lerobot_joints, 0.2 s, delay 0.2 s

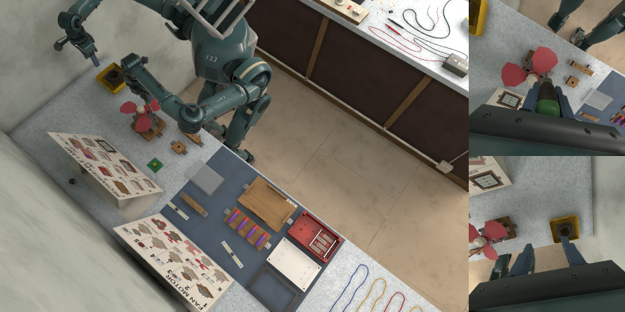R joints 123 56 -107 91 -72 100 24, 469 -325 290, 0 1 -100, 17 -98 -1, 56. L joints 105 6 -85 91 105 -96 -69, 387 -53 249, 0 1 -100, -41 91 1, 29. Torso joints 366. Base. Camera 599 780 1422, -25 -31 -92, -77 64 0
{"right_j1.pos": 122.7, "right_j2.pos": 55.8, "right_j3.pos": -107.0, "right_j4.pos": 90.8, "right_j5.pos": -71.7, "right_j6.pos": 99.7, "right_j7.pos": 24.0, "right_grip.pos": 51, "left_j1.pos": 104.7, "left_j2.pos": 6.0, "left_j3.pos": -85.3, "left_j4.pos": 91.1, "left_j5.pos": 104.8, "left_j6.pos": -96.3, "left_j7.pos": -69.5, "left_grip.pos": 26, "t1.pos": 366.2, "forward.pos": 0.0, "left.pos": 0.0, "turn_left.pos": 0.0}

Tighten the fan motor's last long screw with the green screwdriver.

{"right_j1.pos": 122.6, "right_j2.pos": 55.8, "right_j3.pos": -107.0, "right_j4.pos": 90.8, "right_j5.pos": -71.7, "right_j6.pos": 99.7, "right_j7.pos": 24.0, "right_grip.pos": 51, "left_j1.pos": 101.6, "left_j2.pos": 6.0, "left_j3.pos": -82.3, "left_j4.pos": 91.2, "left_j5.pos": 102.2, "left_j6.pos": -98.8, "left_j7.pos": -123.2, "left_grip.pos": 1, "t1.pos": 366.5, "forward.pos": 0.0, "left.pos": 0.1, "turn_left.pos": 0.0}
